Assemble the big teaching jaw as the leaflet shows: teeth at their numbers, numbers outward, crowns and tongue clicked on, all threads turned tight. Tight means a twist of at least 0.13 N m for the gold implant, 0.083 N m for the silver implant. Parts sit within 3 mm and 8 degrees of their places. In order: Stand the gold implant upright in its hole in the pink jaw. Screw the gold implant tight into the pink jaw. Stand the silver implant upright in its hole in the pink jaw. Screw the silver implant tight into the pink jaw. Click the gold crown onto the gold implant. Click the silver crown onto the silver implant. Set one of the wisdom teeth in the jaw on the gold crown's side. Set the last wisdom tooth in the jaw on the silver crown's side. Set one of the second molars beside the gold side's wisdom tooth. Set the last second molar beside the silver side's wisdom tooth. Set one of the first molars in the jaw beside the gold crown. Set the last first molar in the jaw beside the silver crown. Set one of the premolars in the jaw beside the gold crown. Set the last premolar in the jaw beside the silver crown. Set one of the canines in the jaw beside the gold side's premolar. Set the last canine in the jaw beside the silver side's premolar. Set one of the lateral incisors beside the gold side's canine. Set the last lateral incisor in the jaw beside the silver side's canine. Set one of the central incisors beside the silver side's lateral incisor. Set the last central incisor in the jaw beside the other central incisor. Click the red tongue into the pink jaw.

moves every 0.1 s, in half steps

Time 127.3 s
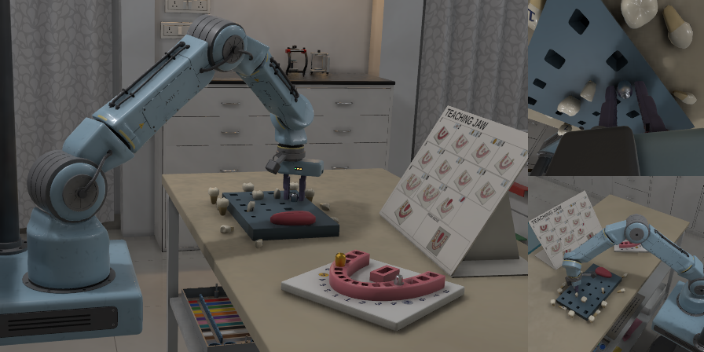C512 R517612690500600500597500476025e477518633

hold
hold
R500500500500500500492
hold
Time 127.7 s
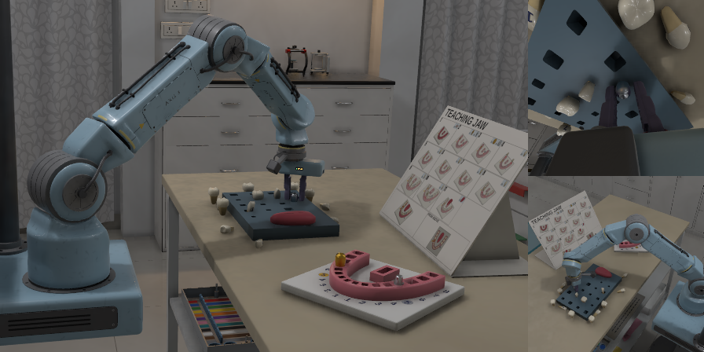C512 R518612690500600500597500476019e477518633

hold
R500500500500500500496
hold
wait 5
R500492500
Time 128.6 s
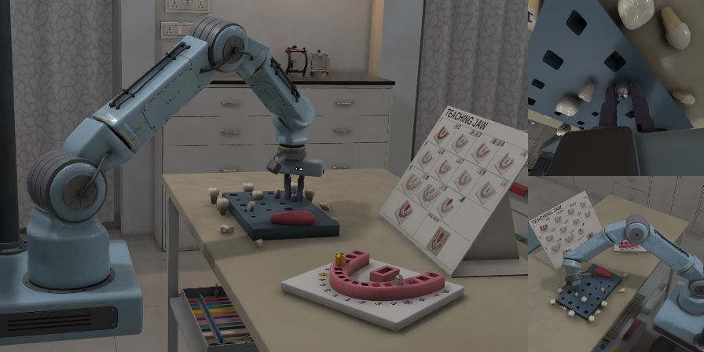C512 R518612690500600500597500476018e477518633

R500484500
R500474494
R504466486500502500500
R510464468500504500500
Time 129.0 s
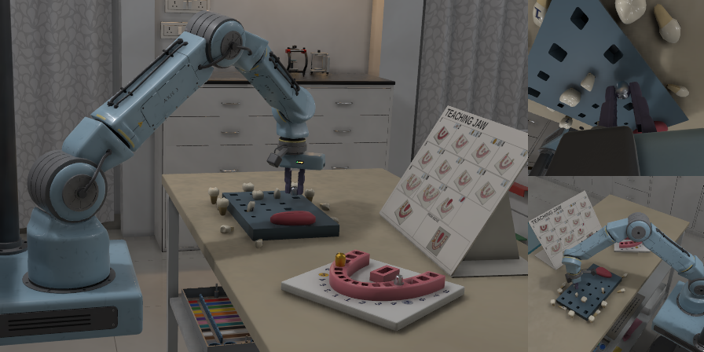C512 R518607689501600501597500476018e476515631

R516468447498506501500
R522480424498508501500
R527490409500510500500
R530494396500510500500
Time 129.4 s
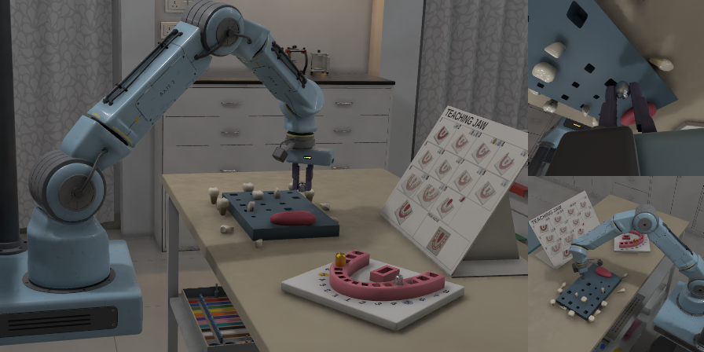C512 R523602673500600500595500470018e476509621

R530496393500510500500
R532498392500512500500
R530498393500512500500
R530498393498510501500
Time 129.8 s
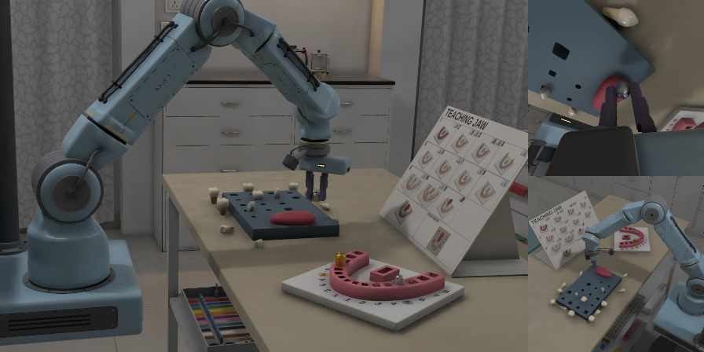C512 R530601651500600500593500462018e477504609

R532498392498510501500
R532498392500510500500
R532498392500512500500
R530496393500512500500
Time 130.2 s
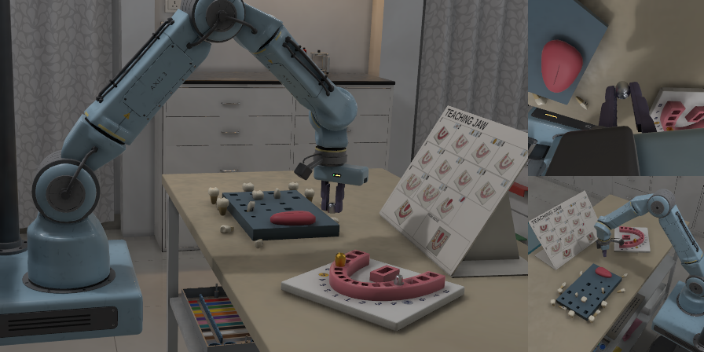C512 R537601627500600500589500455018e478502597

R532498392499512498500
R529498395499510498500
R530498396500510500500
R531498395500510500500
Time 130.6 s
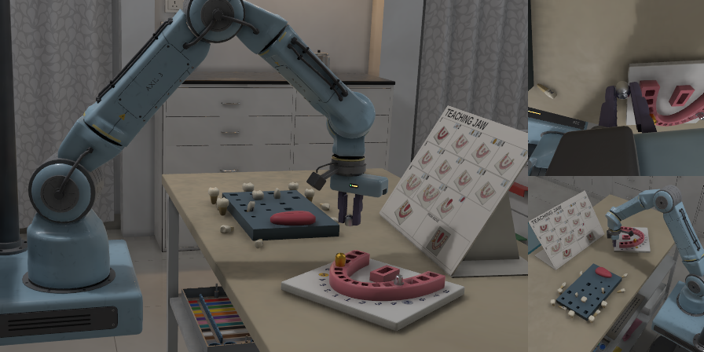C512 R544600604500600500585500448018e479502586

R530498393500512500500
R530496390500512500500
R532498392500512500500
R532498392500512500500
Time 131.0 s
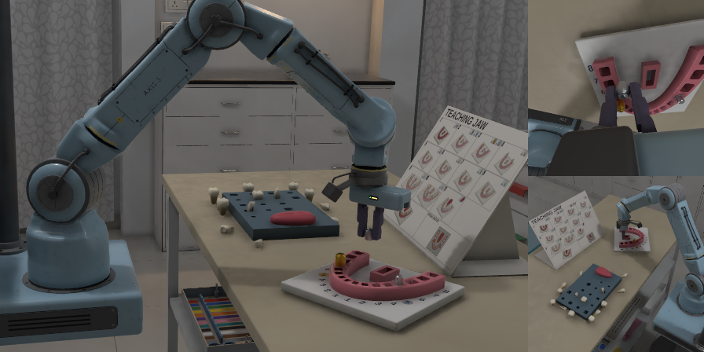C512 R551600581500600500580500440018e482504576

R530498393499510498500
R527502399499510498500
R526506410500510500500
R521510429500508500500
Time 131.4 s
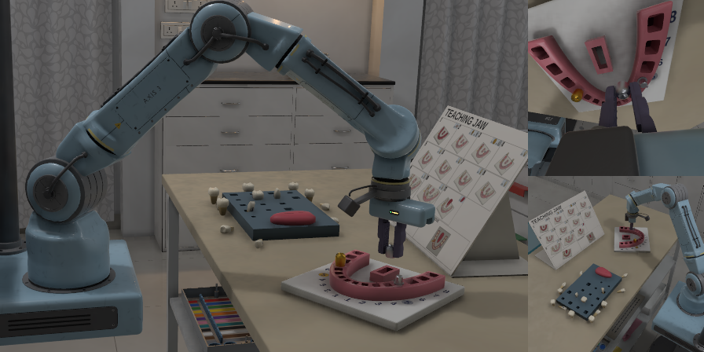C512 R557600559501600500575500434018e486509566

R514512449
R508512472500502500500
R504510489
R502508499
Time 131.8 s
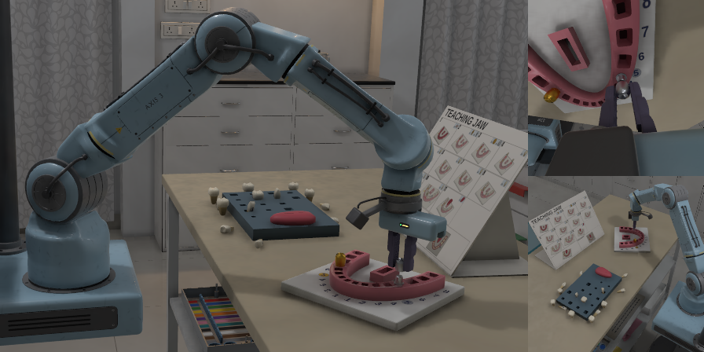C512 R559603552500600500574500433018e488513562

R500502500
hold
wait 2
R498502501500500500490
R498506501
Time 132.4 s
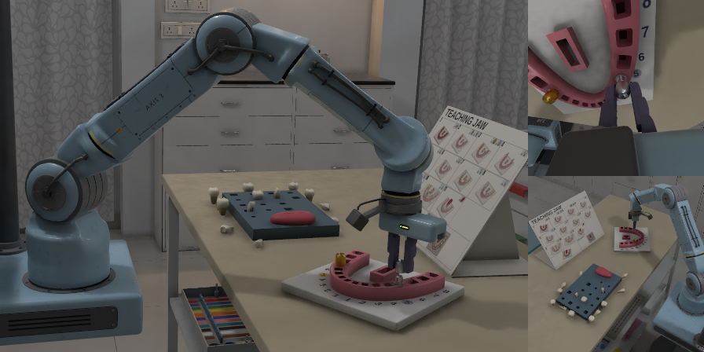C512 R559603552500600500574500433018e488513562

R497508500
R497510500501500502500
R499508498
R500508500
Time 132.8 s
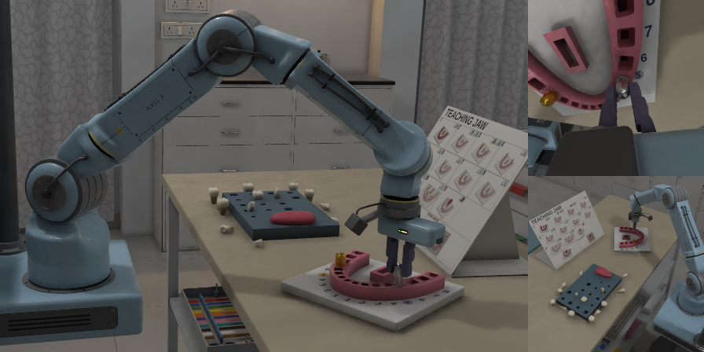C512 R559605551500600501574501433017e489514561

R500510500
R500510500
R500510500
R500510500
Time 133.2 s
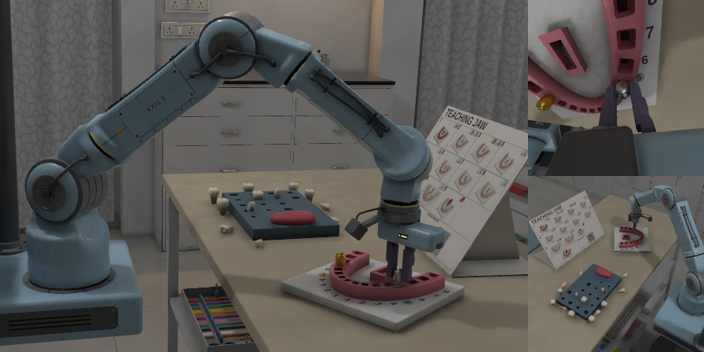C512 R559607551500600501574501433017e489514561

R500510500
R500510500
R498510501
hold
hold
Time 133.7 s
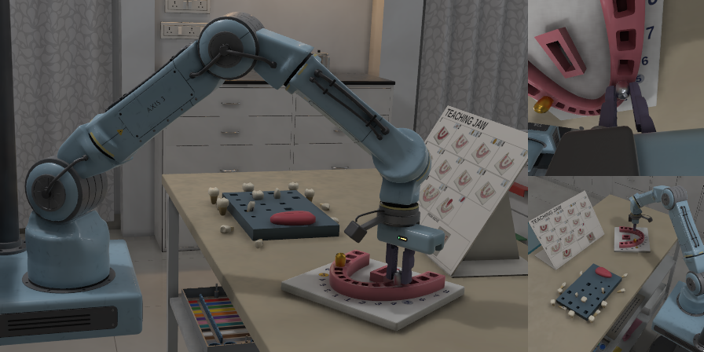C512 R559608551501600500574500433017e490514561

R498502501500500500500
R498494501
R498492501
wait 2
R498492501500500500510
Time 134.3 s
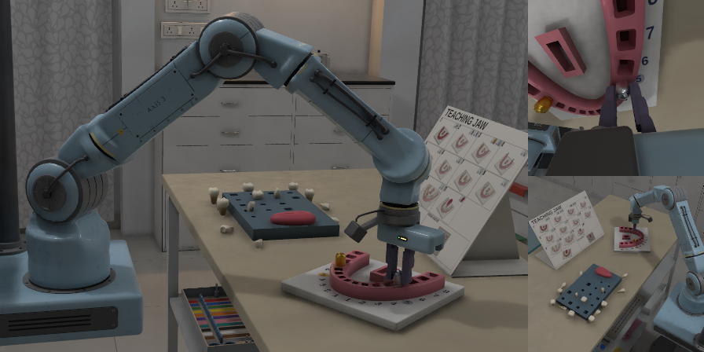C512 R559608551500600500574500433017e489514561

R497492503500500500507
hold
hold
hold
hold
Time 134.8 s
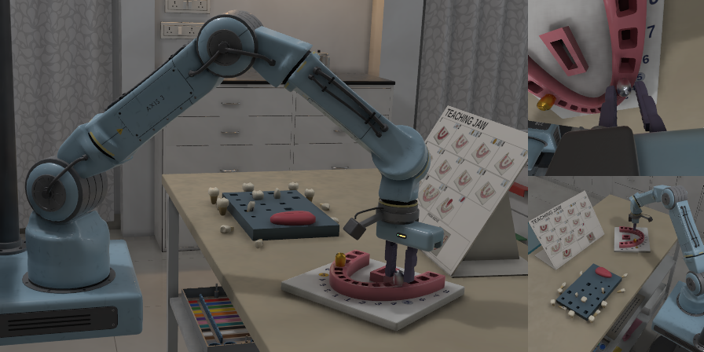C512 R558607552500600500574500433025e489514562

R500494500
R500486503
R498478513500502500500
R496474527500504500500
